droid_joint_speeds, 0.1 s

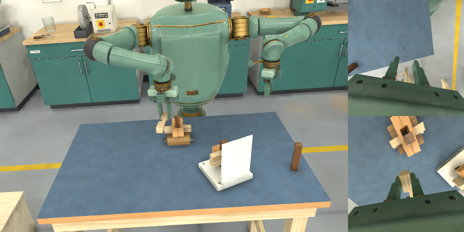R joints 105 34 -102 105 -115 97 54, 464 -134 182, 1 0 -100, 23 97 1, 23. L joints 117 80 -114 138 121 -103 -31, 322 321 180, 0 1 -100, -86 50 0, 34. Torso joints 339. Base. Camera 1488 -95 785, -86 0 -51, 3 100 -6

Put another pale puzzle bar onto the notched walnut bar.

[-0.04, -0.18, 0.41, 0.49, -0.13, 0.39, 2.31, 1.00, 0.00, -0.01, 0.00, 0.01, 0.00, 0.00, 0.01, 0.69, 0.000, 0.000, 0.000, 0.00]
